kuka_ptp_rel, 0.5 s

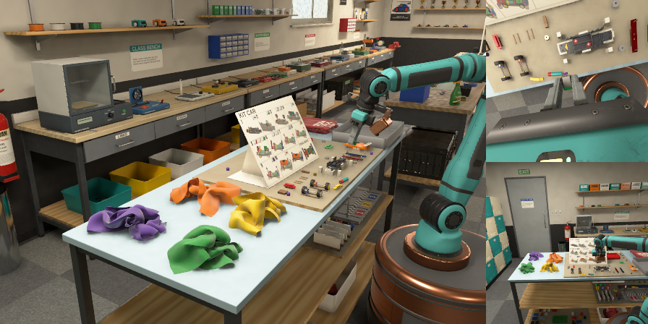R joints -5 -22 119 -11 72 -132, 474 -6 169, 20 -17 -96, -65 -76 0, 19. Base. Camera 1080 1446 618, -12 -93 -33, -99 13 0

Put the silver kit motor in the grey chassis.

GRIP(0.0)
SET_base({forward -58.5, left -74.0, turn_left -0.10})
